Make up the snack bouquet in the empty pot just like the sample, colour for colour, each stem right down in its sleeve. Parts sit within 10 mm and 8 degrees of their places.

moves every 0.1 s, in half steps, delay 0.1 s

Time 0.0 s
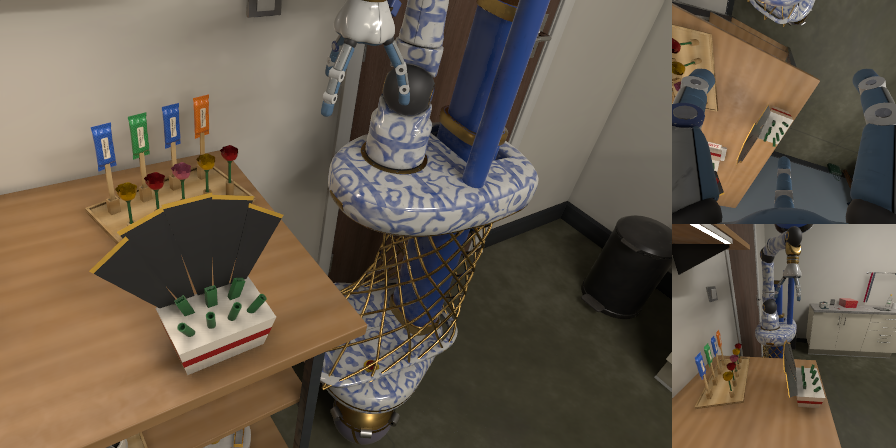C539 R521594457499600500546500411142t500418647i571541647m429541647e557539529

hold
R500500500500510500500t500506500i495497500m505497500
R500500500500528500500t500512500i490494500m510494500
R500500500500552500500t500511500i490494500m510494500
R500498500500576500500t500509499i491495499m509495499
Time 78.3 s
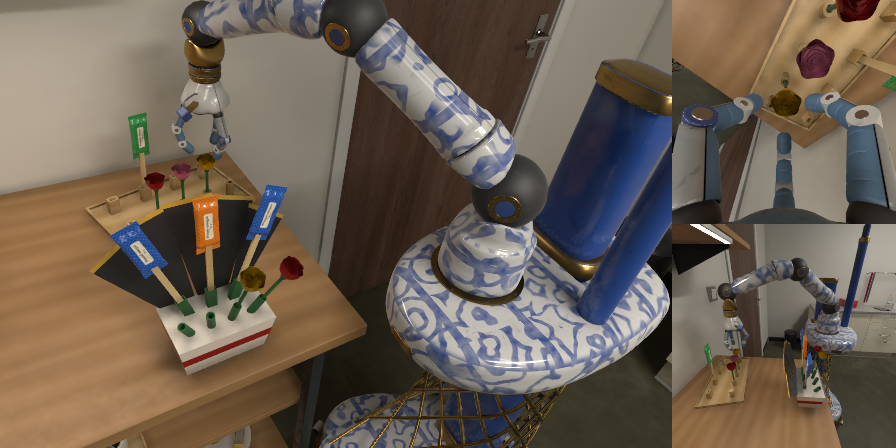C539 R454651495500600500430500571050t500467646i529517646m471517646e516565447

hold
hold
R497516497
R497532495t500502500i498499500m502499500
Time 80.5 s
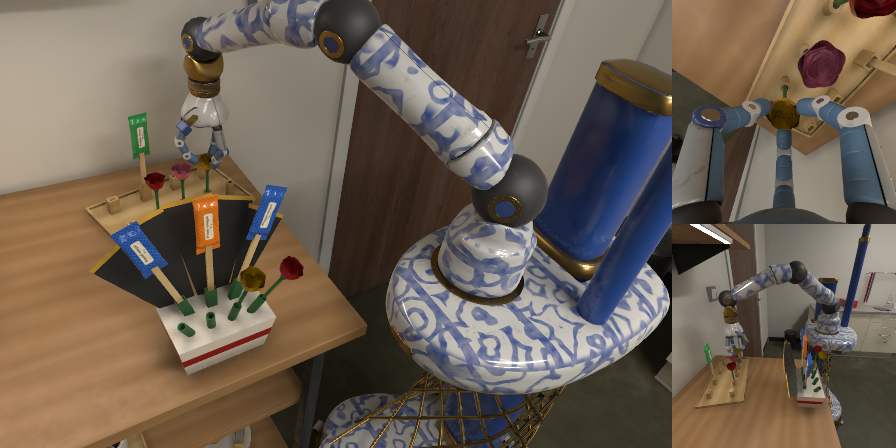C539 R454657495500600500430500571032t500475645i520512645m480512645e514567448

R500456500
R500438500
R501428496
R507422476502500502500
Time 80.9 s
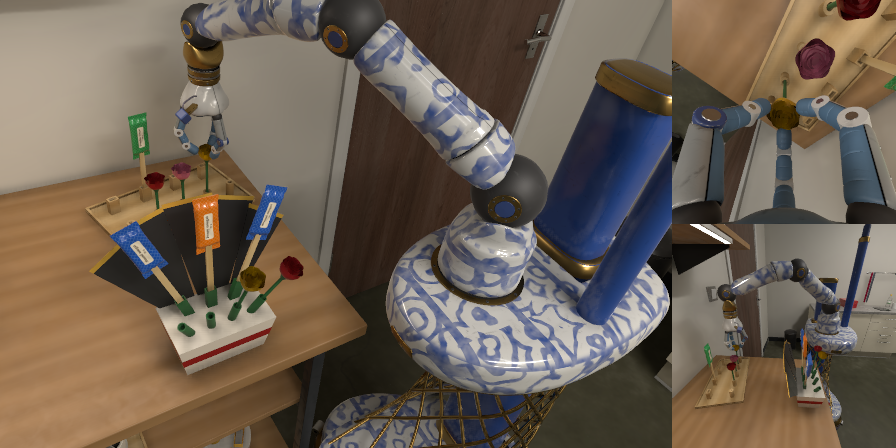C539 R454650495500600500430500571031t500476645i520511645m480512645e516565447

R516418452504502501500
R524420431504504501500
R526430423504504499500
R530436418504504499500
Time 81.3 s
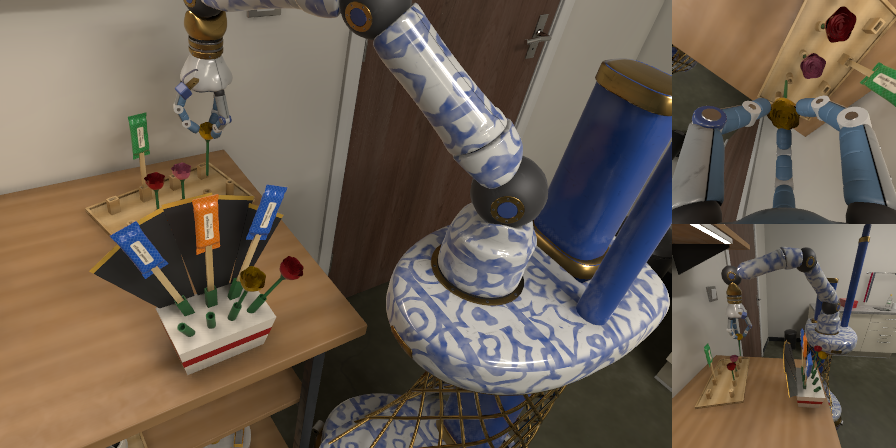C539 R458631484499600503431497572031t500476645i520511645m480512645e525550436

R531438414506504499500
R528438412506506501500
R526436413506506501500
R524434413506506499500
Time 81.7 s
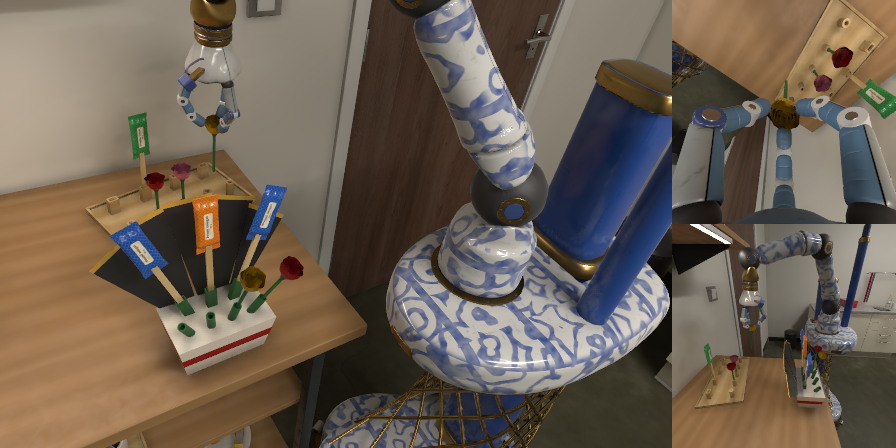C539 R463620468498600507433493574031t500476645i520511645m480512645e534541427

R523432415506506499500
R525436415506506501500
R528440412506506501500
R534450409506506499500m506495497
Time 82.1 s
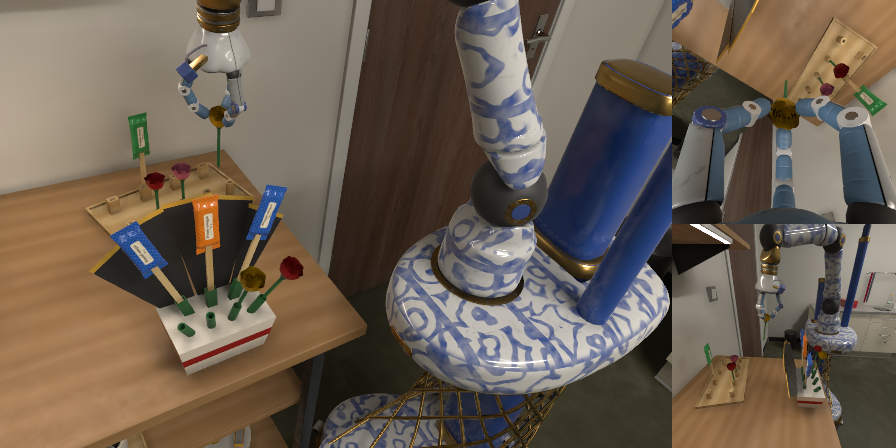C539 R468606450498599512436489576030t500476645i520511645m480511645e547534419

R535458407506506499500
R538466402506506501500
R538476400506506501500
R534488399506506499500
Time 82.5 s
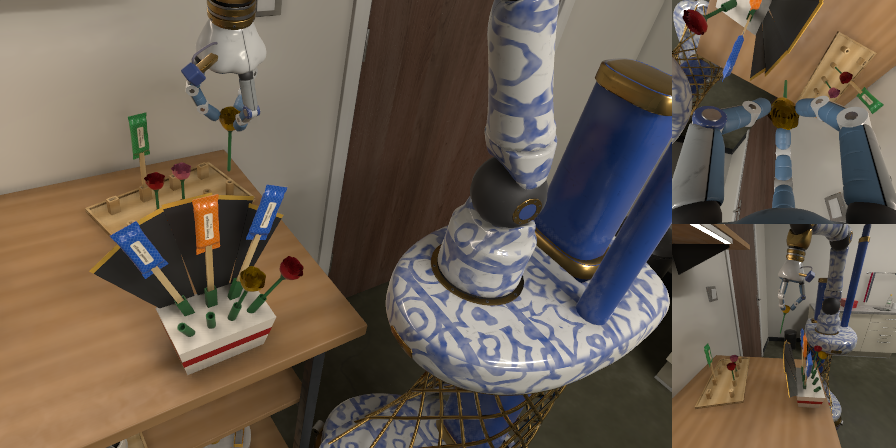C539 R477596428497598518440483579030t500476645i520511645m480511645e560529415

R527500396506506499500
R512514395506506501500
R503530397506504501500
R490546404504504499500t500506498m507497497
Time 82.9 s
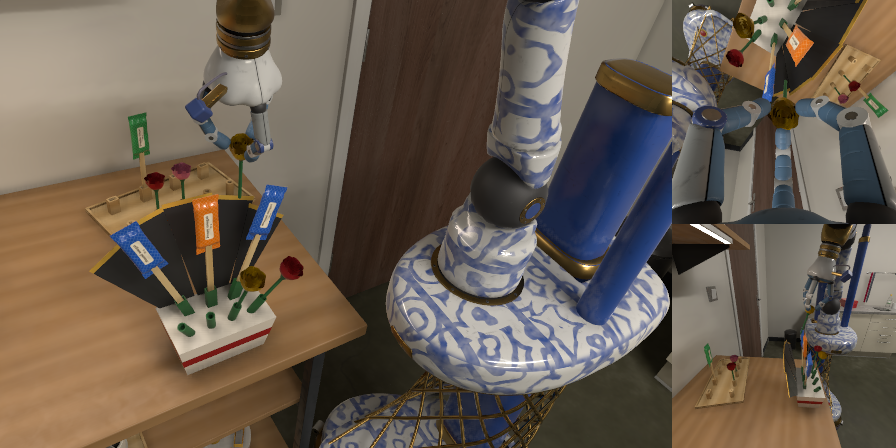C539 R481596409497597523444479580030t500476645i520511645m480510645e562529412

R481560412504504501500
R476572425504504501500
R475582440502504502500
R478590464502504502500
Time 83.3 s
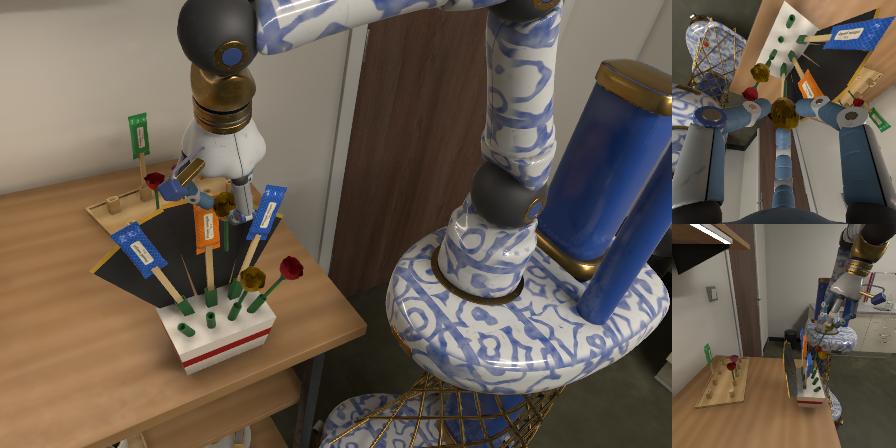C539 R478608390498596527446476581030t500476645i520511645m480511645e553533402

R483590485502504502500
R490572500
R495548507
R499522506
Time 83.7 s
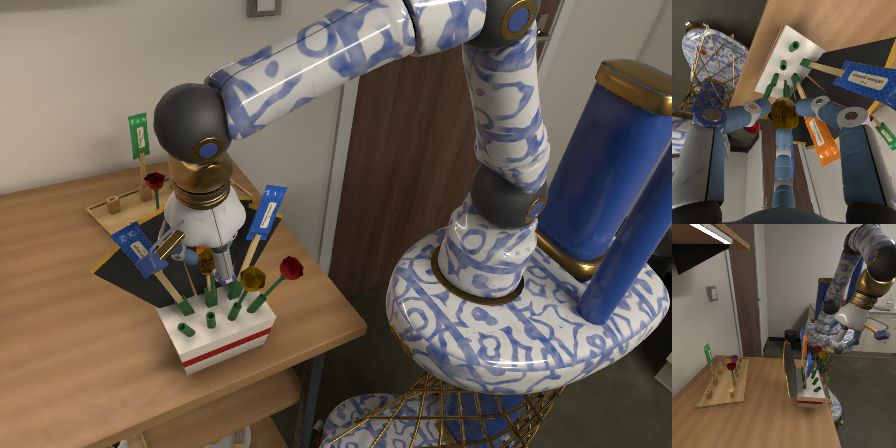C539 R474626385499596529448474582030t500476645i520511645m480511645e545538396

hold
hold
hold
R497504497
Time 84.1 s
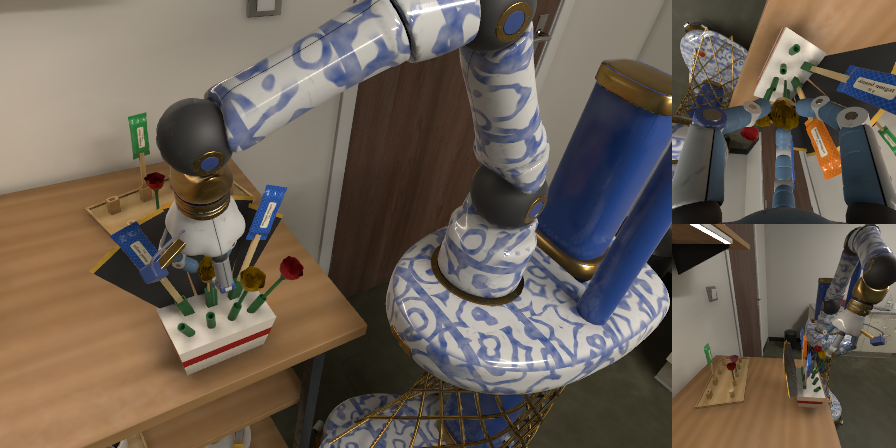C539 R474629385498596529448474582030t500476645i520511645m480511645e544539396

R496508491500502498500
R495510487
R496510489500500498500
R499510494500500498500
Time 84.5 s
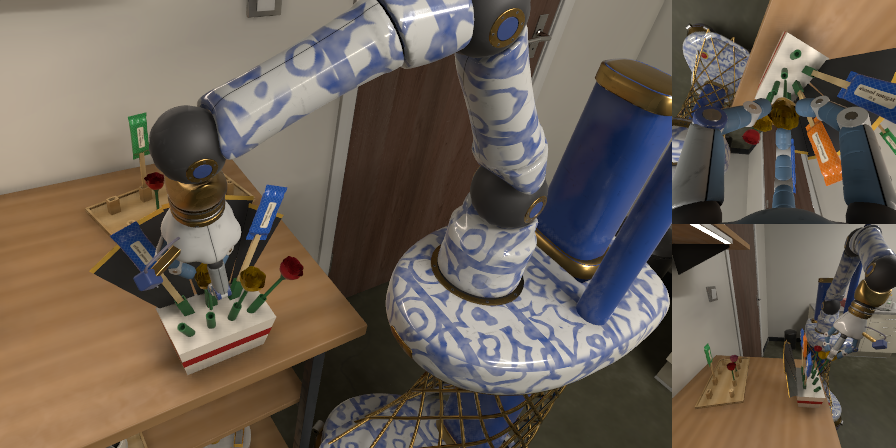C539 R473631383500596529449475582030t500476645i520511645m480511645e542540394

R498510500
R499514504m508497497
R499520506
R499526506502500500500
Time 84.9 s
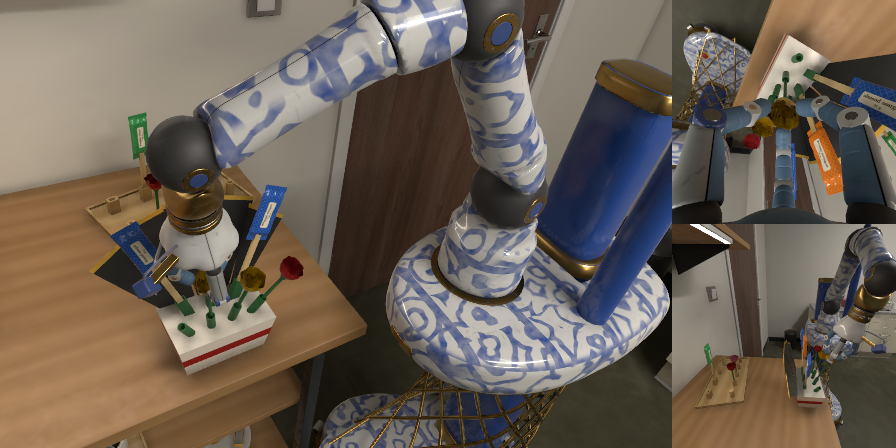C539 R473634383500596529449476582030t500476645i520511645m480511645e541541393

R502532508504500499500
R501532506504500501500
R500528502504500501500
R500516500
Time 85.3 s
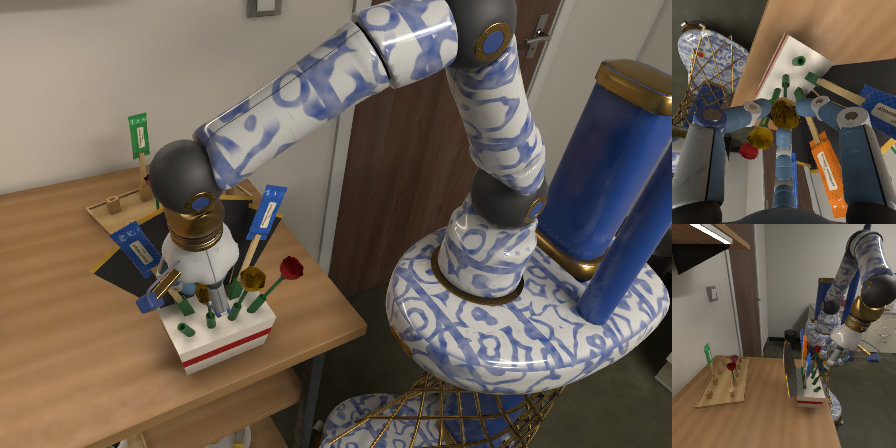C539 R473640385500595531449473582030t500476645i520511645m480511645e540542392

hold
R500500502
hold
Rt500504498i494497498m505497498
Rt500501499i498499499m502499499
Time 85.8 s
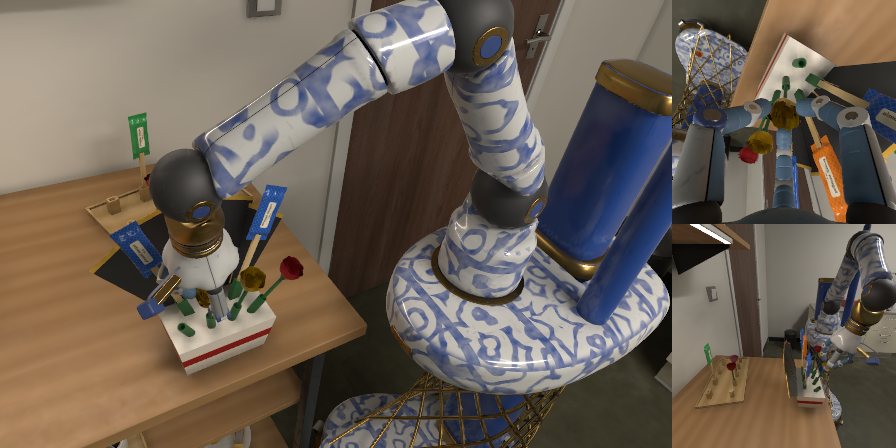C539 R473641385500595532449473581031t500476645i520511645m480511645e539543391

Rt500499500i501500500m499500500
Rt500499500i501501500m499501500
Rt500498500i501501500m498501500
Rt500497500i502501500m498502500
Rt500495500i505503500m495503500
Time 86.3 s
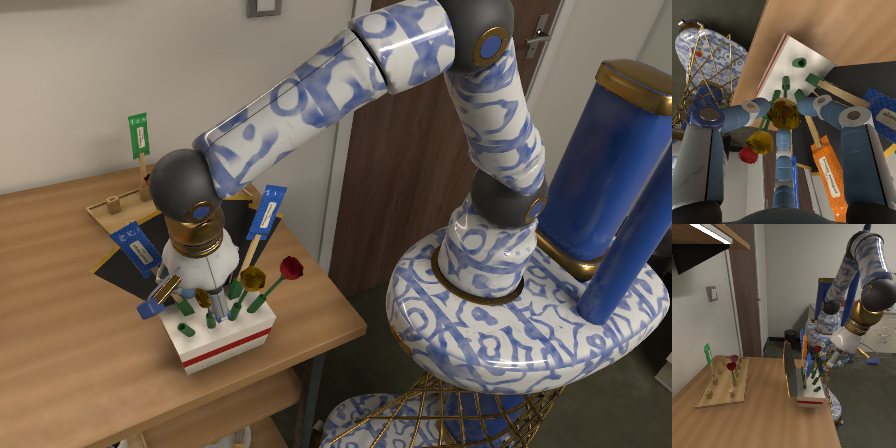C539 R473641385500595532449473581035t500474645i522512645m478512645e539543391

Rt500495501i505503501m495503501
Rt500496501i505503501
Rm497502501
R500496498
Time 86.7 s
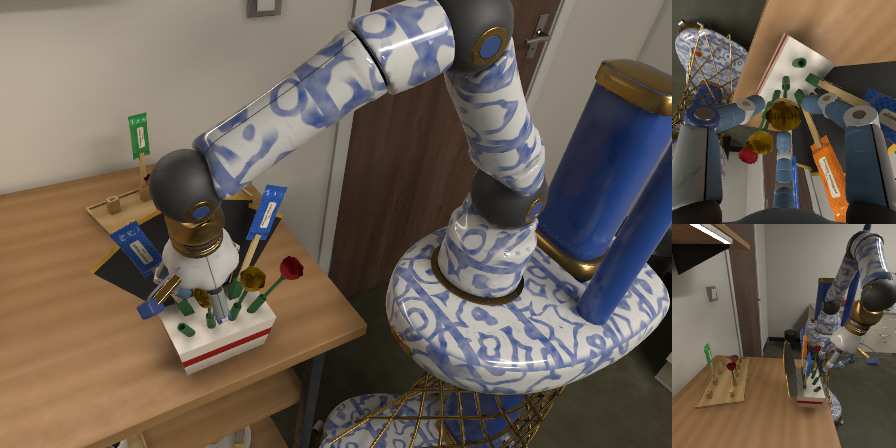C539 R473642385500595532449473581046t500469646i527515646m474515646e539543391

R501482494t500499500
R498462492
R491440498498498500500
R483424506
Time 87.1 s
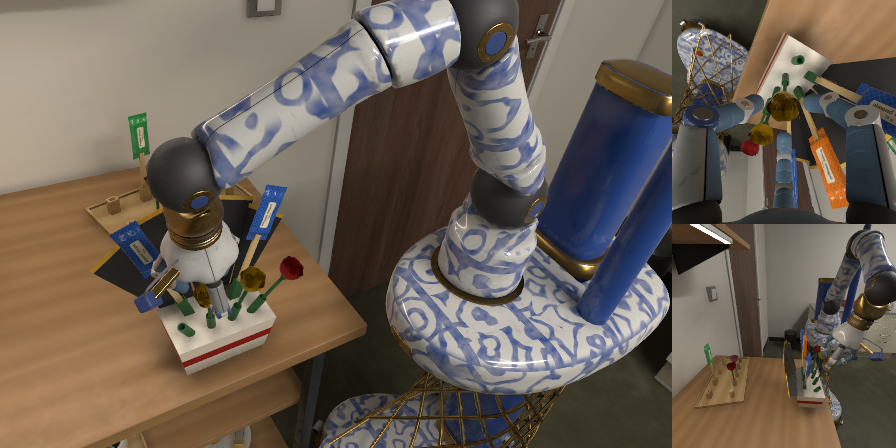C539 R472636384500595532448473581048t500468646i528516646m472516646e540542391

R473412518496496501500
R465406528494494501500t500499500m499500500
R457412546492494500500i501501500
R452430561490494500500
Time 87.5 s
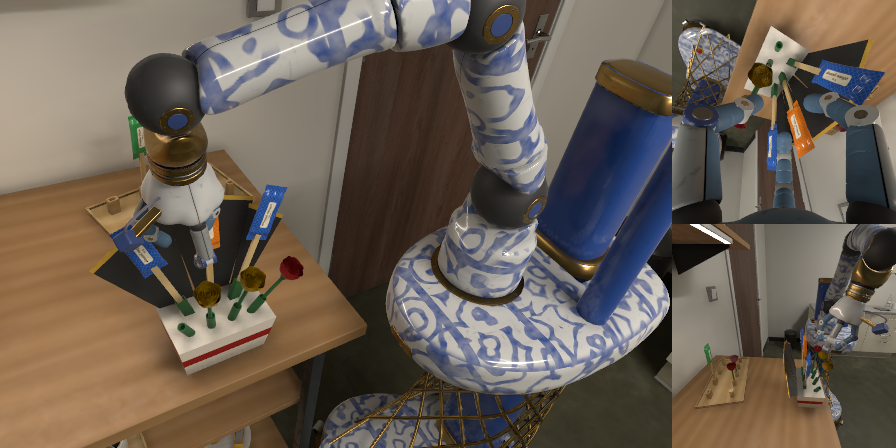C539 R466617388498596528446476580049t500467646i528516646m472516646e542539396

R445460579490494502500
R446488591490494502500
R449512595490492502500
R451526596488492503500
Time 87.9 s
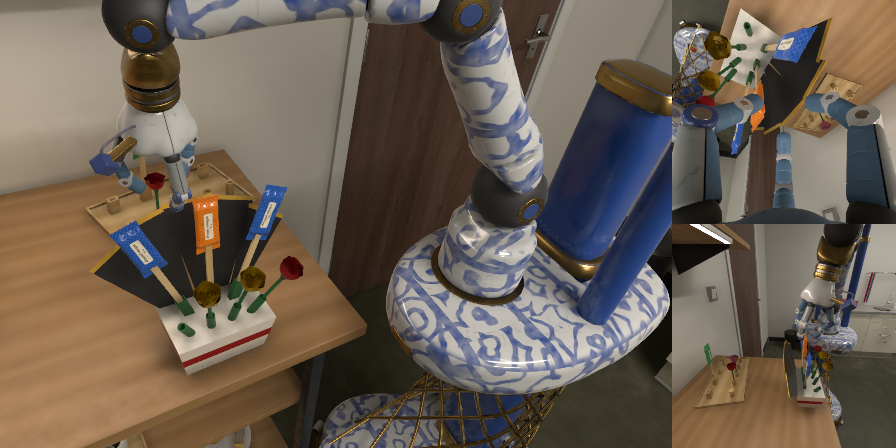C539 R454611408496598519442482579050t500467646i529517646m471516646e536541405

R457534597488492503500
R464540598488492503500
R468542597488494503500
R470544598488494503500
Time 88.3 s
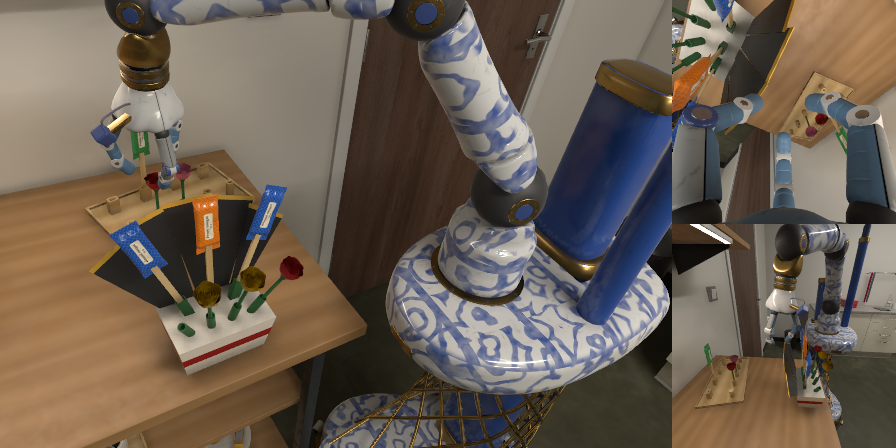C539 R446619428495599510438489577050t500467646i529517646m471516646e529544414

R472546598489492504500
R474546598489492504500
R472544598489492504500
R472546598488494503500
